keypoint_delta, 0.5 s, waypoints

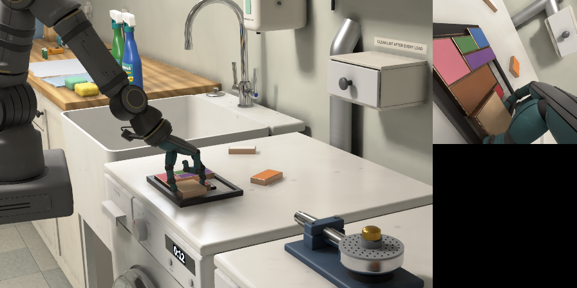R -77 491 1452, 12 96 -25, 91 -1 42, 34, tips 13 7 105, 14 70 105, 5 38 53. Base. Camera 1373, -1 27 96, 100 4 0

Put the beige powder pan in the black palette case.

R500506500514500506486500493t501511499i501489499m500500500 B500500500
